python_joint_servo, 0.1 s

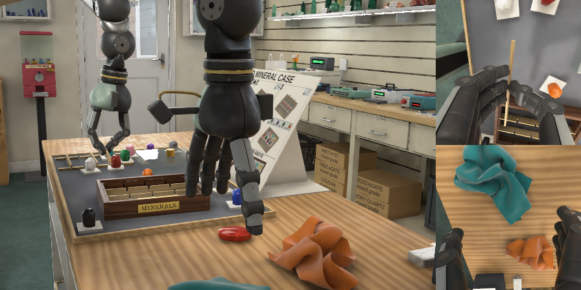R joints 130 68 -133 107 -81 11 34, 464 -444 147, 1 -1 -100, 0 100 -1, 126, tips 0 -75 145, 23 74 147, 0 74 147, -23 74 147. L joints 110 30 -115 119 -72 16 -6, 410 141 101, -15 4 -99, 99 -4 -15, 0, tips 0 8 143, 23 -6 146, 0 -6 146, -23 -6 146. Torso joints 779. Base. Camera 230 -982 345, 37 90 -21, 93 -38 1
right.servo_j([2.276, 1.191, -2.329, 1.864, -1.411, 0.195, 0.595])
right.gripper.move(0.126)
right.move_thumb(0.000, -0.075, 0.145)
right.move_index(0.023, 0.074, 0.147)
right.move_middle(0.000, 0.074, 0.147)
right.move_ring(-0.023, 0.074, 0.147)
left.servo_j([1.912, 0.529, -2.012, 2.081, -1.248, 0.273, -0.111])
left.gripper.move(0.000)
left.move_thumb(0.000, 0.008, 0.143)
left.move_index(0.023, -0.006, 0.146)
left.move_middle(0.000, -0.006, 0.146)
left.move_ring(-0.023, -0.006, 0.146)
torso.move(0.779)
base.move(0.000, 0.000, 0.000)

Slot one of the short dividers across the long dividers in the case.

right.servo_j([2.274, 1.193, -2.330, 1.864, -1.408, 0.194, 0.594])
left.servo_j([1.880, 0.379, -1.986, 1.996, -1.234, 0.283, -0.043])
left.move_thumb(0.000, -0.018, 0.127)
left.move_index(0.023, 0.010, 0.138)
left.move_middle(0.000, 0.008, 0.138)
left.move_ring(-0.023, 0.010, 0.138)
torso.move(0.781)
